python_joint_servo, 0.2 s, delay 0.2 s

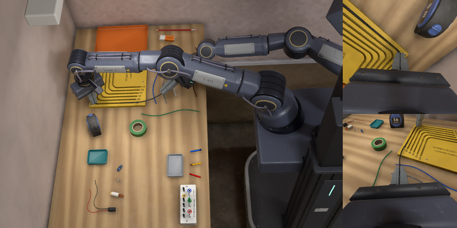R joints -59 102 60 30 -32 41 131, 159 564 887, -37 73 -58, 89 46 0, 2. L joints 77 54 -28 18 20 89 -49, 134 833 875, -5 0 -100, -61 79 3, 1. Torso joints 460. Camera -838 413 2368, 52 7 -85, 1 -100 -8
right.servo_j([-1.032, 1.776, 1.044, 0.523, -0.550, 0.707, 2.286])
right.gripper.move(0.002)
left.servo_j([1.341, 0.948, -0.491, 0.320, 0.346, 1.562, -0.849])
left.gripper.move(0.001)
torso.move(0.460)

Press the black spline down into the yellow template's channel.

right.servo_j([-1.049, 1.787, 1.046, 0.497, -0.547, 0.695, 2.284])
right.gripper.move(0.000)
left.servo_j([1.328, 0.945, -0.473, 0.326, 0.311, 1.537, -1.122])
left.gripper.move(0.000)
